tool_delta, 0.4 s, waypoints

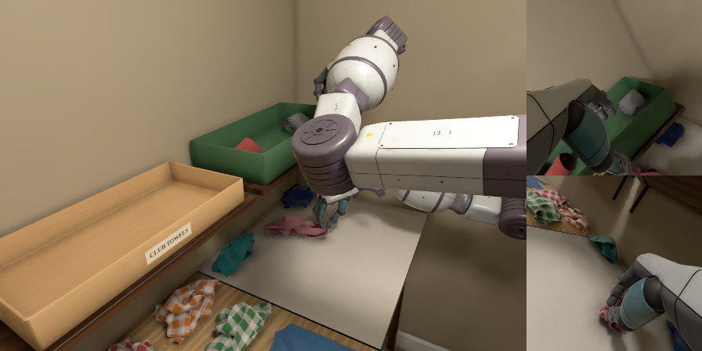R 198 672 1044, -24 97 -1, -97 -24 -4, 0, tips 21 50 151, 30 69 154, 6 69 153. L 216 238 1072, -17 97 19, 62 25 -74, 80, tips 21 -8 153, 30 -108 155, 6 -109 154. Base. Camera 1518, -2 41 91, 100 5 0

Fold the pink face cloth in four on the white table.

R497500503500501500500t501506498i500496499m500498499 L501496504499500500499t500500500i500500500m500500500 B503499500
